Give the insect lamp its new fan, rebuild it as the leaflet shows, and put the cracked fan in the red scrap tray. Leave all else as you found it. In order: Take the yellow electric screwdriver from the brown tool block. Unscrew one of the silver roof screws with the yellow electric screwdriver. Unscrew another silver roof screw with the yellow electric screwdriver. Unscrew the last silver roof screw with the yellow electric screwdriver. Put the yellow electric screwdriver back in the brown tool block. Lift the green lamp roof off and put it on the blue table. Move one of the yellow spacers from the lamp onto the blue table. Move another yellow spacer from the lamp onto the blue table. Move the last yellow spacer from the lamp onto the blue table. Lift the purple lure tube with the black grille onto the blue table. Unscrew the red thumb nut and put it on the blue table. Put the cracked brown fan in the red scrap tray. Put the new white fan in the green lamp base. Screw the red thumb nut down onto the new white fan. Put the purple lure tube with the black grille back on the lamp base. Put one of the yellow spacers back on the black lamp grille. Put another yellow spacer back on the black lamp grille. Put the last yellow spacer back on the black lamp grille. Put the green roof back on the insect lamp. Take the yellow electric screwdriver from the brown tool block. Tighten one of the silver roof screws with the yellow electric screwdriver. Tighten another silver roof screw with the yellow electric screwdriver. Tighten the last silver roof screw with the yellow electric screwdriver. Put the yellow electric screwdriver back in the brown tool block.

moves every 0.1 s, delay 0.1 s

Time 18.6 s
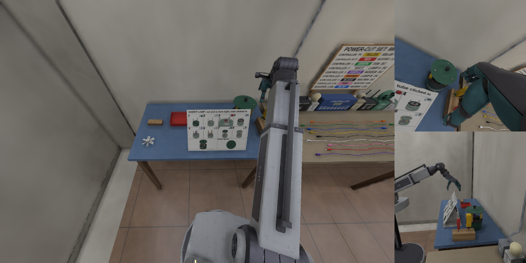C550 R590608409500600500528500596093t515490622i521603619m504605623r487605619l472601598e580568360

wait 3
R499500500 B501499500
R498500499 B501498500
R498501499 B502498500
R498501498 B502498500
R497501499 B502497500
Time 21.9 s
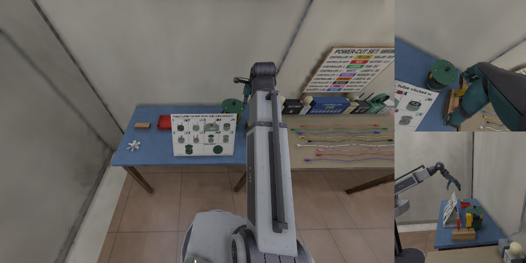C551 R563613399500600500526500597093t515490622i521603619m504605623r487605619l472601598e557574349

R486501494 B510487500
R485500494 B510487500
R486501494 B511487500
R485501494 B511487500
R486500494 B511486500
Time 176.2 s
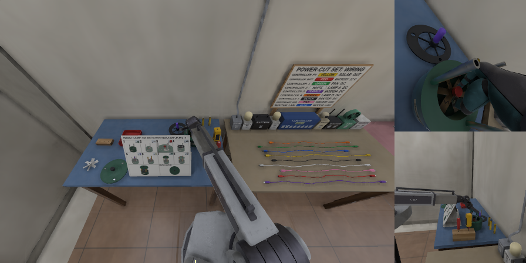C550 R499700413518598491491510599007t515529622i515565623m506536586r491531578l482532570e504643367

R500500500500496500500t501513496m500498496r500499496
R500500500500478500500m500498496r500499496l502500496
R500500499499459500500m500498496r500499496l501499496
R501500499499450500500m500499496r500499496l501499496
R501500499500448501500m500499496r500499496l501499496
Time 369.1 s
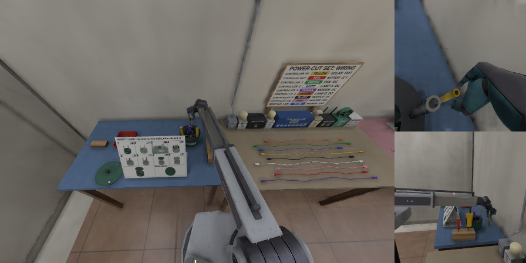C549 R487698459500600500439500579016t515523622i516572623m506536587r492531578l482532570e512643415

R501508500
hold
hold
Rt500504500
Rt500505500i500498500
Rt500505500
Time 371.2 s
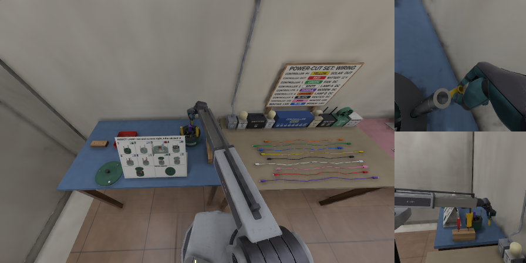C549 R487701459500600500439500579000t515537622i515566623m506534581r492530573l482531565e512647415

hold
hold
R500488500499500499500
R500474500
R501460500497500498500
R501451500496500497500
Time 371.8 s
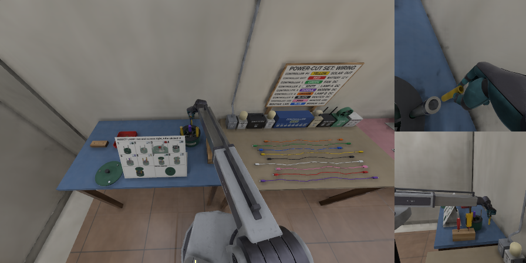C549 R487696459501600499438501579000t515537622i515566623m506534579r492530572l483531564e511642415

R500447500495500496500
R498446497495500496500
R497448489495500496500
R496451481494500495500
R494458473493500495500
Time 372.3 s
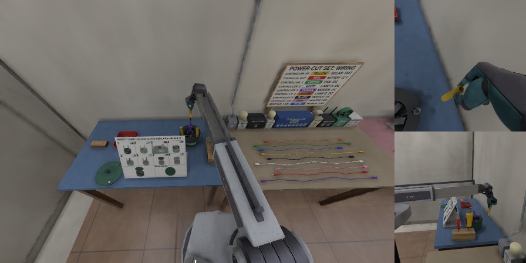C549 R487668456507599491439511578000t515537622i515566623m506534579r492530572l483531564e508616417

R492467469493500495500
R493479472494500496500
R495488480496500497500
R499495490
hold
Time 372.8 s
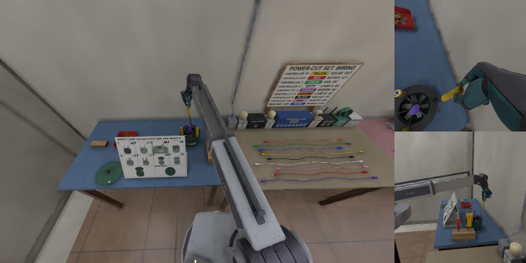C549 R483653442515597482441524577000t515537622i515566623m506534579r492530572l483531564e501600409

R501500500499500500500
hold
hold
R501503499500500501500
R502506497500500502500
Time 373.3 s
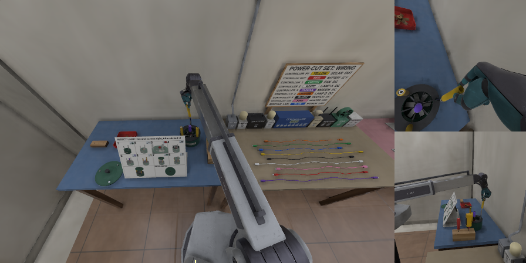C549 R483652442515597480441525577000t515537622i515566623m506534579r492530572l483531564e501600408

R502506498500500502500
R502505499
R503503499
R503502498
R503501497
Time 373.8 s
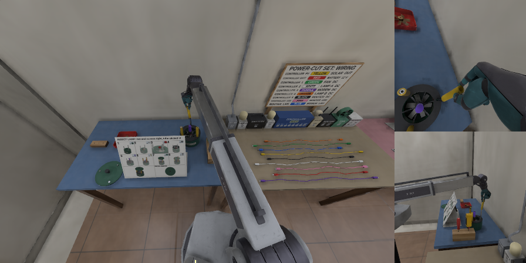C549 R484655441513597480440523577000t515537622i515566623m506534579r492530572l483531564e503602407

R504500496501500501500
R506499494505500503500
R507500492508500506500
R507501491509500508500
R507502492509500508500
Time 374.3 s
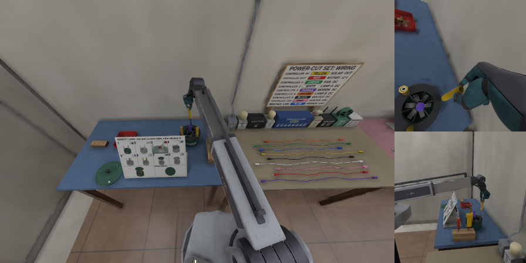C549 R486655438509599487439516578000t515537622i515566623m506534579r492530572l483531564e507603401

R506504494508500506500
R505506495507500505500
R503505497
hold
hold
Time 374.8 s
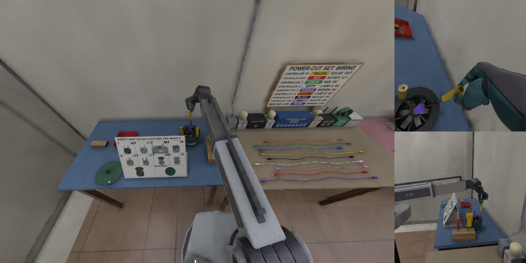C549 R488657436499600500439499579000t515537622i515566623m506534579r492530572l483531564e513609392

hold
R501508499
R501516499
R501525499
R501530500
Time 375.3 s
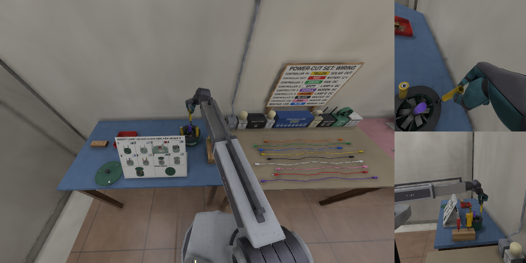C549 R488661435499600500439499579000t515537622i515566623m506534579r492530572l483531564e513612391

R501532500
R501531500t502505498m500500499r500500498
R501525500
R501517500
R501509500
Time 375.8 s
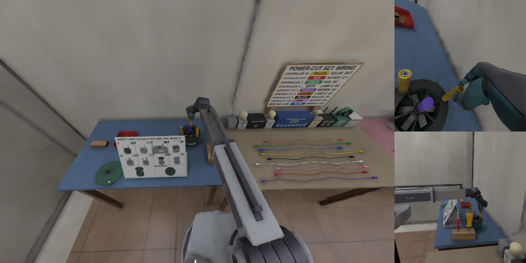C549 R488677435499600500439499579000t516537622i515566623m506534579r492530571l483531564e514625391

R501503500t500504499i500497500
Rt500501500i500499500r500500499
Rt500499500i500500499r500500501
R500501500i500501500r499500500
Rt500499500r500500499
Rt500499500i500501500r500500499
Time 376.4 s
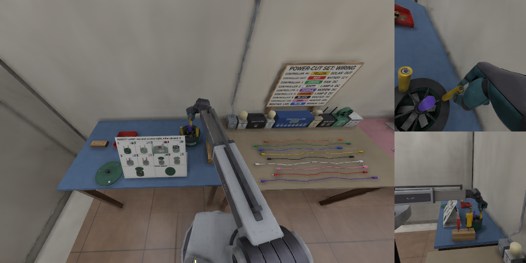C549 R488678435499600500439499579000t515536622i515567623m506534579r492530571l483531564e514627391

R501500500t500497500i500503500
Rt500491500i500507500m500501503r500500502l500500502
Rt500489500i500507500m500501505r500501503
Rm500501505r499501503l500500502
Ri500501500m500501504r499501503l500501502
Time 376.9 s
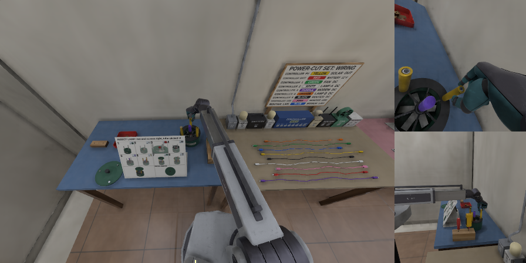C549 R488678435499600500439499579011t515528622i515573623m506535581r492530573l482531565e513627391

Rt500498500i500499500m500501503r499501503l500501502
Ri500498500l500501502
Ri500498500r500500502l500501502
Rm500501501l500500504
Rl500500503
hold
R501498500
R501490500
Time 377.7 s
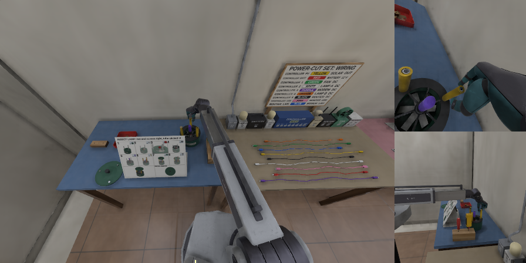C549 R488678435499600500439499579016t515523622i515572623m506537587r491531578l482532570e513627391

R501482500
R501480500
R500483500
R500489500
hold
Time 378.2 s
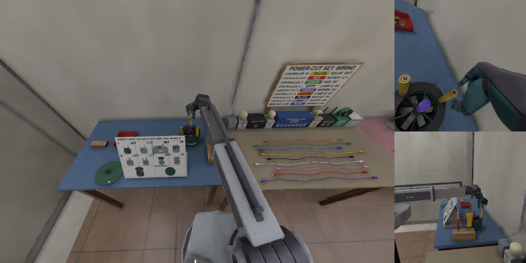C549 R488669435499600500439499579016t515523622i515572623m506537587r491531578l482532570e513619391

hold
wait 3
Rt500496501i500505500
Rt499486502i499515499
Rt500476501i500524497
Rt500474499i500525496
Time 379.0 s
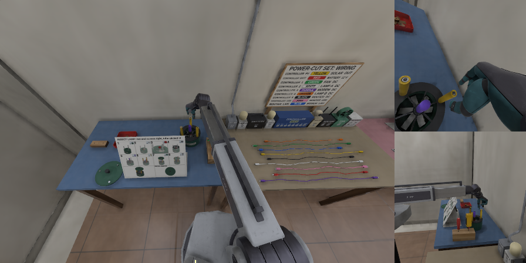C549 R488669435499600500439499579030t515515624i515582623m506537587r491531578l482532570e513619391

Rt501480498
Rt500489498
hold
hold
R501489500
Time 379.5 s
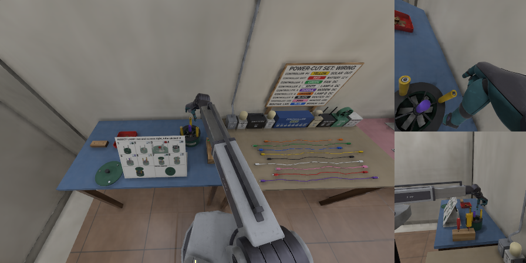C549 R488669435499600500439499579065t515490622i515603619m506537587r491531578l482532570e513619391

R500476499500499501500
R495463496
R487457492500498500500t500503500i500499500
R476461485500497499500t500506500i500495501
R466471479500497500500t500509500i500493502
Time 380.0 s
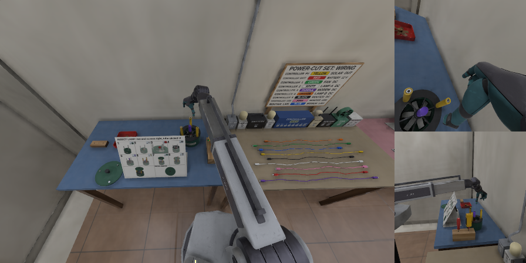C549 R483653433498600500437499577063t515492622i515602619m506537587r491531578l482532570e511607390

R459484474500497500500t500510500i500491502
R456493472500497500500t500510498i500491501
R455498471t500511491i500490494
R455500471500498501500t500511487i500489488
R455500471500497501500t501509488i501490485
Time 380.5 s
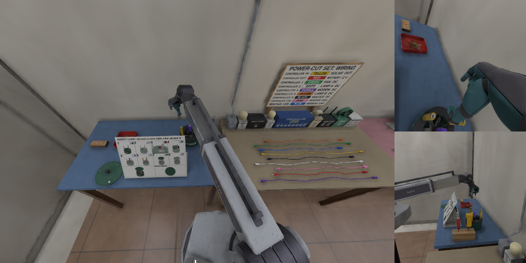C549 R460646418499600500433499575038t515509616i515587618m506537587r491531578l482532570e494600378

R455500471500497500500i502491490
R455500471500497500500t501505496i501496495
R455500471t500502499i500501500
R455500471499498501500t500505499i500498499m500499497r500499497l501500498
R455500471499497500500t500502499i500499500m500499500r500500499l500500501
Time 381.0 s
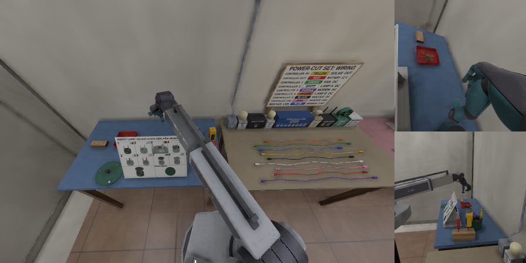C549 R436647403499600500430499571025t516518606i516578606m506537587r491531578l482532570e473600365

R455500471500497500500t500502500i500497499m500499500r500500499l501500500
R455500471500497501500t500500499i500499500m500500502r500501501l500501502
R456500471500497501500
R456500471
R456500471500498500500m500501500
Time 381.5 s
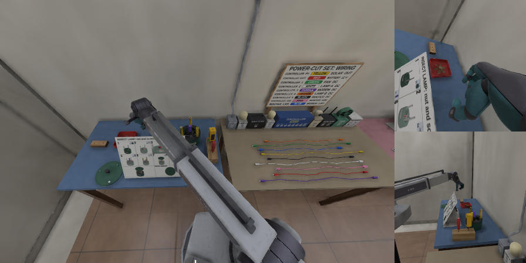C549 R411647387499600500426499568021t516520605i517576605m506536587r491532579l482532570e453600353

R455500471500497500500
R455500471500497500500
R455500471499497501500
R456500471499497501500
R456500471
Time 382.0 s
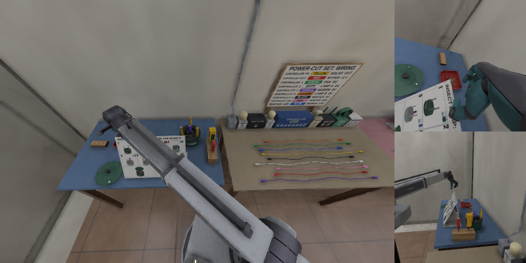C549 R386647371500600500423500564021t516520605i517576605m506536587r491532579l482533571e431600342

R456500471500498500500
R455500471500497500500
R456502472500497501500
R457507472500497501500
R461518475500497501500
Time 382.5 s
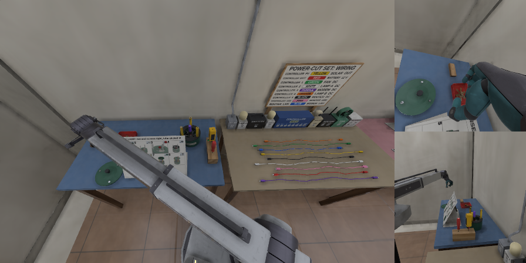C549 R361648356500600500420500561021t516520605i517576605m506536587r491532579l482533571e409600330

R467529479500497501500
R478541485500497501500
R489549492500497500500
R497553497
R500554500500498501500
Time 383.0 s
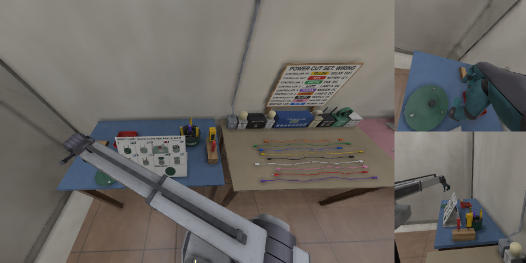C549 R348668347501600500417501556021t516520605i517576605m506536587r491532579l482533571e395615323

R502554500500498501500
R502553500500498500500
R502549500500498500500
R501543501
R501530501500499501500
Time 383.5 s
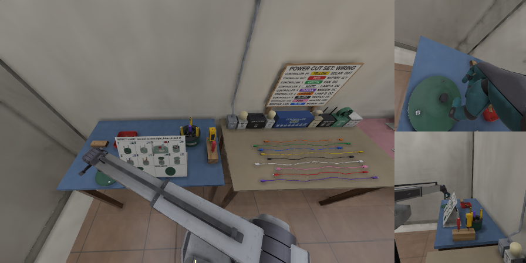C549 R348696347500600500415500553021t516520605i517576605m506536587r491532579l482533571e395640324

R501518501
R502509500
R501502500500500500500
R501499500
hold
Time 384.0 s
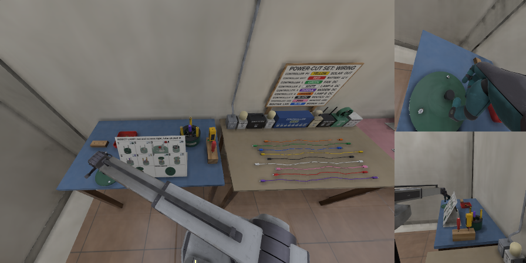C549 R348703347500600500415500553021t516520605i517576605m506536587r491532579l482533571e395649324

R501501501
R501509501
R501519501
R500525500
R501526500
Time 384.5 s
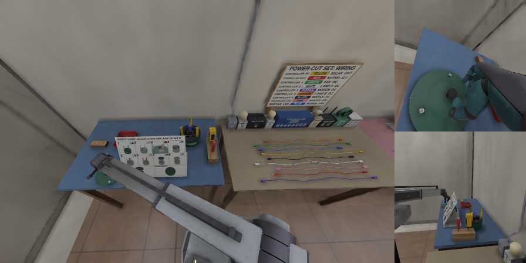C549 R348709348500600500415500553021t516520605i517576605m506536587r491532579l482533571e395652324

R501522500
R502518501
R501510501
hold
hold
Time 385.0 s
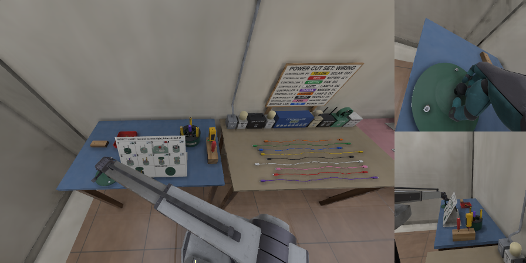C549 R348718348500600500415500553021t516520605i517576605m506536587r491532579l482533571e395662324

Rt501503499i501497500
Rt501504499i501495500
Rt501504499
Rt500504499i500495500
Rt500503500i500495500
Rt500503500i500495500
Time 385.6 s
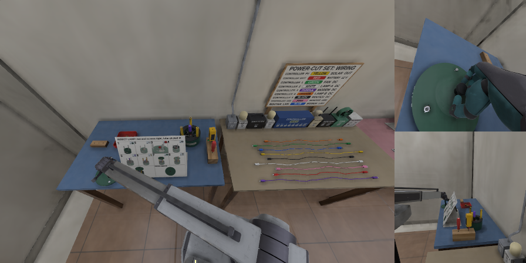C549 R348718348500600500415500553013t517525604i517570605m506536587r491532579l482533571e395662324

Ri501495499
Ri500499500
Rt500501499i500497499m500499499r500499498l501500499
Rt501505498i501493497m500498496r500499496l501499496
Rt501508497i502491495
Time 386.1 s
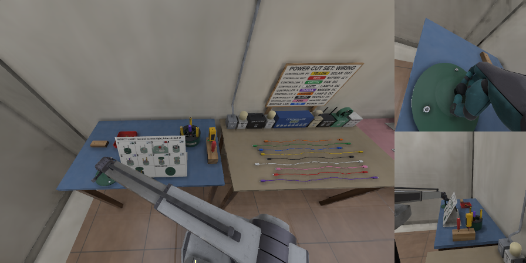C549 R348718348500600500415500553010t517527604i518566605m506536586r491531578l482532570e395662324

Rm500498496r500499496l502499496
R501499500t501509497i502490495m500498496r500499496l502500496
Rm500498496r500499496l501500496
Rm500499496r500499496l501499496
Rm500499496r500499496l500499496
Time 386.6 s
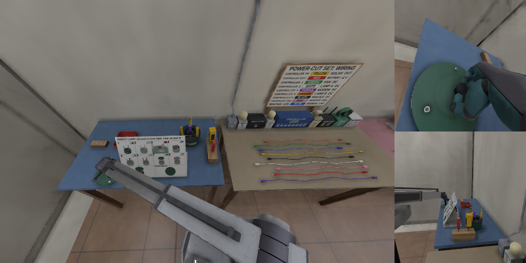C549 R348718348500600500415500553006t518528604i518565605m507533579r492530572l484531563e395662324

Rt500508497m500499496r500499496l500499496
Rm500499496r500499496l500500497
Rm500499496r500499496
Rm500500497r500500496l500501499
hold
R501493500m500501498r500500497
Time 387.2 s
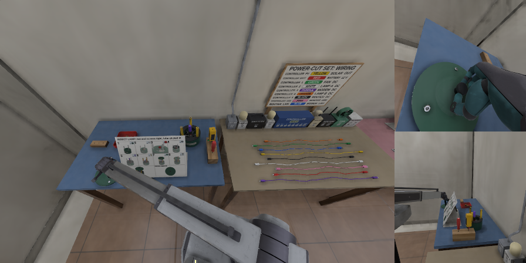C549 R348718348500600500415500553005t518529604i518565605m507531573r492528566l483531557e395662324

R501481500500501500500
R501467500500503500500
R501455501500506500500t501509497i501491497m500500499r500500498
R501448500500508500500
R501445500500508500500
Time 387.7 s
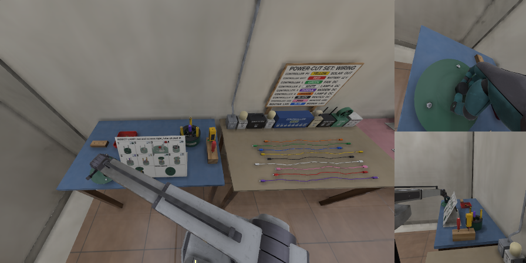C549 R348702348500600500419500558003t518530604i518563605m507532570r492528565l483531556e394645322

R501445501500508500500
R501446501500509500500
R501446501500509500500
R501445501500508500500
R502446501500508500500
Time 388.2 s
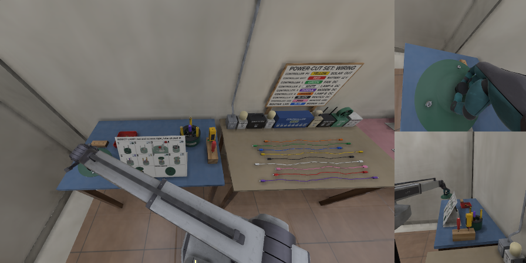C549 R348673348500600500429500570003t518530604i518563605m507532570r492528565l483531556e393620319

R506447501500509500500
R515450504500510500500
R527457509500511500500
R538468513500512500500
R546481514500512500500
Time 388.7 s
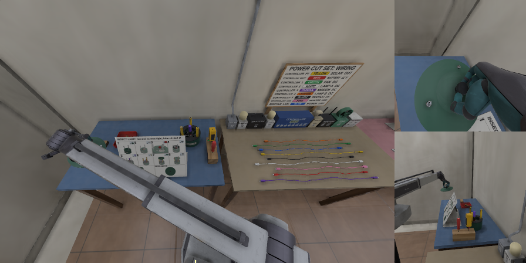C549 R354650349500600500441500581003t518530604i518563605m507532570r492528565l483531556e396602318

R551491516500511499500
R553498517500510499500
R553500517500510500500
R554500517500510500500
R554500517500510499500
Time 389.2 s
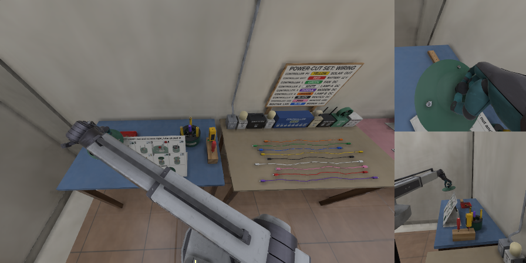C549 R380644357499600500459500591003t518530604i518563605m507532570r492528565l483531556e416598321

R553500516500510499500
R553500517500510499500
R553500517500510499500
R553501516500510500500
R553501516500510500500
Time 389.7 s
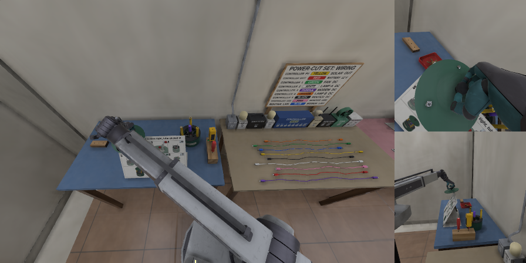C549 R410644366500600500478500598003t518530604i518563605m507532570r492528565l483531556e442598326

R553500517500510499500
R553500517500510499500
R553500516500510499500
R553500516500510499500
R552500516500510500500
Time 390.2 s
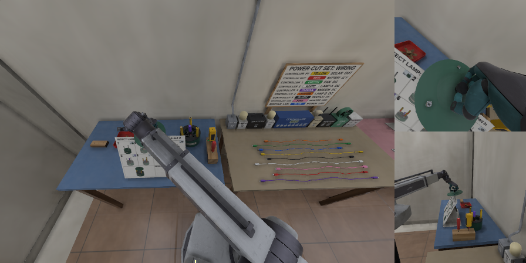C549 R438645375500600500496500600003t518530604i518563605m507532570r492528565l483531556e463599330

R552500516500510500500
R553499516500510499500
R553499517500510499500
R552500517500510499500
R552500516500510499500
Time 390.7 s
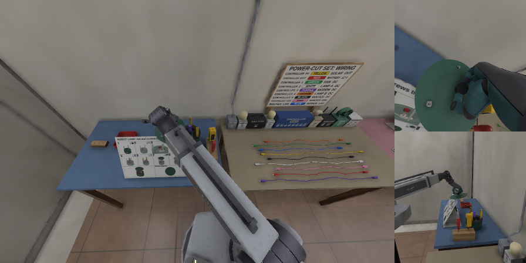C549 R463645382499600499513501599003t518530604i518563605m507532570r492528565l483531556e478599335

R552500516500510499500
R552500516500510500500
R552501516500510500500
R552503516501511499500
R549509515501511499500
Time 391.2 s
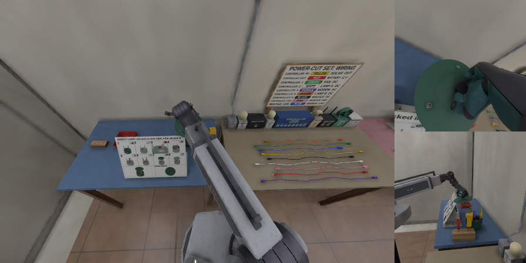C549 R493645391499600499533501594003t518530604i518564606m507532570r492528565l483531556e501599343

R544518514500510499500
R532523510500507499500
R517523505500504499500
R506516502
R502507501500501500500
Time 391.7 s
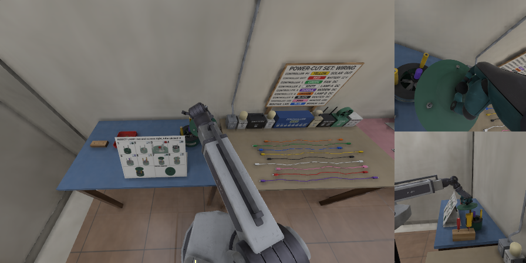C549 R510654396500600499545501589003t518530604i518564606m507532570r492528565l483531556e509606347

hold
hold
R492503508499500501500
R484505516498501501500
R478507522496502502500
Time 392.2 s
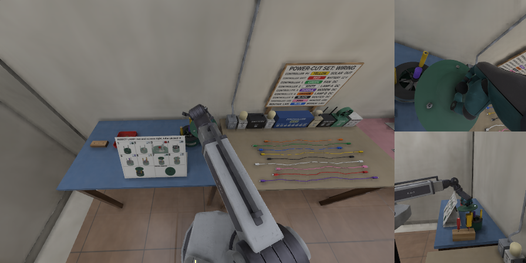C549 R509656397499600499546502589003t518530604i518564606m507532570r492528565l483531556e508608348

R476508524495502503500t499508496i502490494
R475509525495501504500
R475509525495502504500
R475510524495502504500
R476512523495502503500
